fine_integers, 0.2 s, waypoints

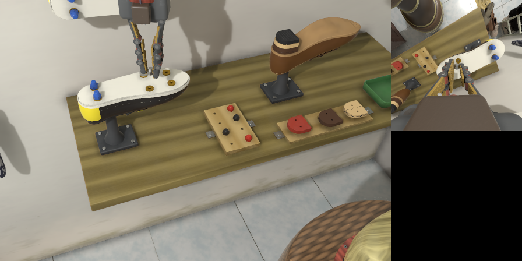R 622 145 234, -1 0 -100, 52 85 0, 14. Camera -60 391 787, 61 -32 -72, -45 -89 1
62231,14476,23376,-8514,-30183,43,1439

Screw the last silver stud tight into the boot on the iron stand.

62348,14897,22893,-7979,-30327,-28,922
